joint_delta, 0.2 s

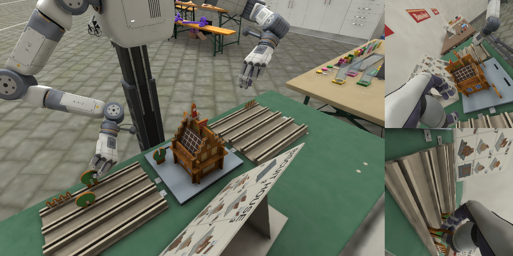R joints -3 51 -55 113 -30 -89 50, 340 -379 64, -2 -76 -65, 100 0 -2, 2, tips 15 37 124, 24 54 126, 6 54 125, -10 41 62, -21 40 57. L joints 42 64 -52 108 106 -52 -50, 477 199 273, 6 -22 -97, -26 94 -23, 31, tips 15 -24 124, 24 -70 125, 7 -70 125, -10 -40 66, -21 -39 60. Torso joints 840. Base. Camera 914 -356 618, -64 44 -63, 59 81 -4

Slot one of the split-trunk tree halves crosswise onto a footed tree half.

R499523510567511469468499t502517494i498488495m500493496r500500498l500500498 L500500500500500500500501t500500500i500499500r500500499l499500500 B500500500
